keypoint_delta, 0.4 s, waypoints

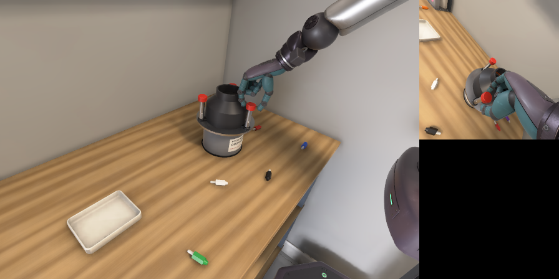R 145 289 589, 0 100 0, -92 0 40, 20, tips 15 23 124, 15 71 125, 7 43 74, -10 40 66, -22 39 59. Base. Camera 483, 5 58 81, 100 -8 0

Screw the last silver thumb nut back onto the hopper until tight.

R499499499504501534495501469t500500500i500500500m500500500r500500500l501500499
